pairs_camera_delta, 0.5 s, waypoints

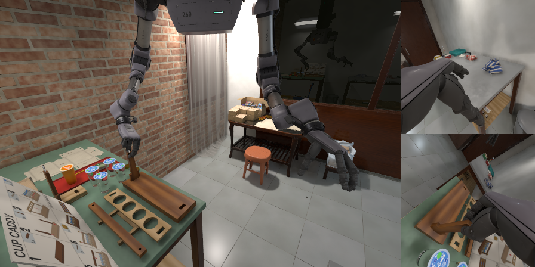R -320 95 837, -18 98 12, 80 21 -56, 6, tips 15 34 124, 21 55 126, 5 55 125, -12 43 56, -28 40 51. L 336 124 506, -24 97 -3, -52 -10 85, 96, tips 15 12 123, 26 -105 124, 5 -106 125, -16 -106 122, -40 -102 103. Base. Camera 1380, -3 -91 -40

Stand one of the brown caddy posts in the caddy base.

R: position x=-1 y=-3 z=+0 grip=+1 thumb thumb_x=+0 thumb_y=-1 thumb_z=+0 index index_x=+0 index_y=+1 index_z=+0 middle middle_x=+0 middle_y=+1 middle_z=+0 ring ring_x=+0 ring_y=+0 ring_z=+0 little little_x=+0 little_y=+0 little_z=+0 | L: position x=+0 y=+0 z=+0 | base forward=+0 left=+0 turn_left=+0.0
